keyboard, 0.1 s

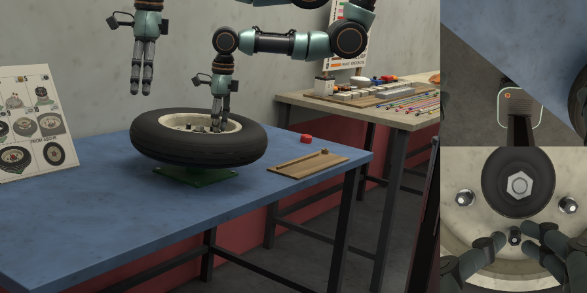R 28 379 1556, 0 100 1, 22 -1 98, 14, tips 0 -16 146, 12 15 147, -12 15 147. L -139 213 1212, 0 100 0, -1 0 100, 126, tips 0 75 145, 12 -74 147, -12 -74 147. Base. Camera 528, 2 27 96, 100 -9 0

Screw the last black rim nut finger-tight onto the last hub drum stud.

R> d1 s1 q12 x5 thumb 0 -4 2 index 0 2 1 middle 0 3 1
